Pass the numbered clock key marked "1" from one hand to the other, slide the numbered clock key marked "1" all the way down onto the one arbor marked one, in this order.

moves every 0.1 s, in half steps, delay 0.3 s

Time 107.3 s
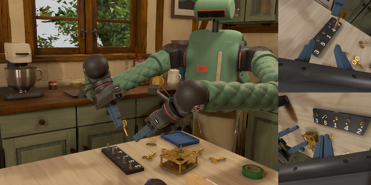C511 R483575477537588469439548563001e453573613 L501577462439568541556500583050e636548517

R494502487525516525500 L503496502
R495504490523516524500
R496512491520516522500
R495524497517514518500
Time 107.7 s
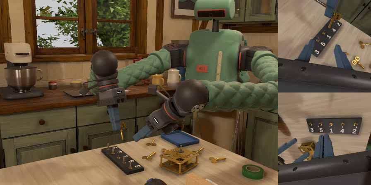C511 R481576474518597483442525578001e457562605 L501577462439568541556500583050e636548517

R497530501515510514500
R498528503511506509500
R501518503506504506500
hold
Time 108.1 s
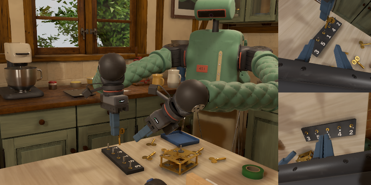C511 R480580472503600496449505586001e463556597 L501577462439568541556500583050e636548517

hold
hold
R502500504
R502504504
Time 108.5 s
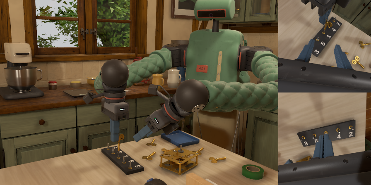C511 R480584472500600500451500587001e465556596 L501577462439568541556500583050e636548517

R502506504
R501502503
R501500503
R502500501
hold
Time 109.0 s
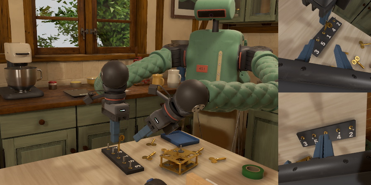C511 R480585472500600500451500587001e465557596 L501577462439568541556500583050e636548517

R504500500
hold
R503498502
hold
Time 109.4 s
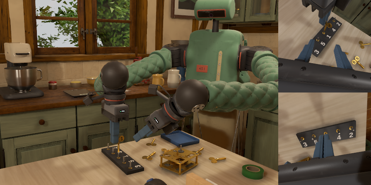C511 R480586472500600500451500587001e465557596 L501577462439568541556500583050e636548517

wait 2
R503500502
R503506502
R503510502
R503508502
R503504502
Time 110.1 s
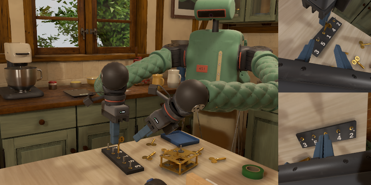C511 R480587472499600500451500587001e465558596 L501577462439568541556500583050e636548517

hold
hold
R503500502500500500521
hold
hold
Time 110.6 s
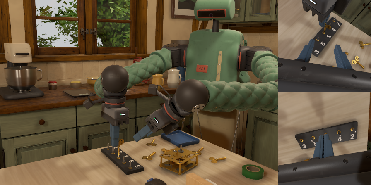C511 R480589472499600500451500587001e465559596 L501577462439568541556500583050e636548517

hold
hold
hold
R501490503498500499504 L504494500
R501480503 L508490498
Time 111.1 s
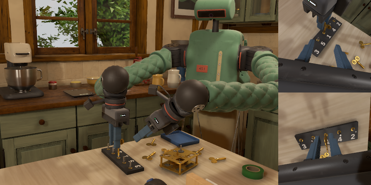C511 R480589472499600500451500587022e465559596 L501577462439568541556500583050e636548517

R502460501500500500510e514474481 L513482494
R503436502 L521474489
R503418502500500500511 L528468485
R502416504 L531466484
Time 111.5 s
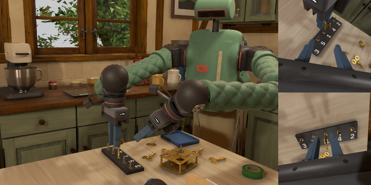C511 R480588472500600499451500587026e465559597 L501577462439568541556500583050e637548517

R503428502500500500503 L526472488
R502452501 L517480492
R502474501 L509488496
hold
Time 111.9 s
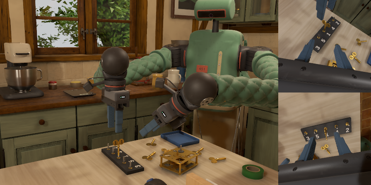C511 R480573472500600500451500587047e464551595 L506571459439568541556500583050e639545516

R500496504
hold
R501496503
hold
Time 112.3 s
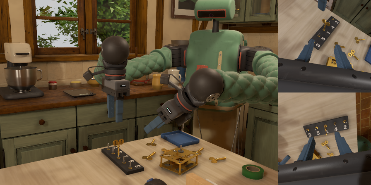C511 R480567472500600500451500587050e465548594 L509569457439568541556500583050e640544515

hold
L500496504
hold
hold
hold
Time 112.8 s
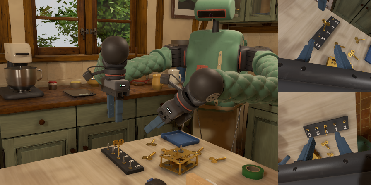C511 R480567472500600500451500587050e465548594 L509569457439568541556500583050e640544515

hold
hold
hold
hold
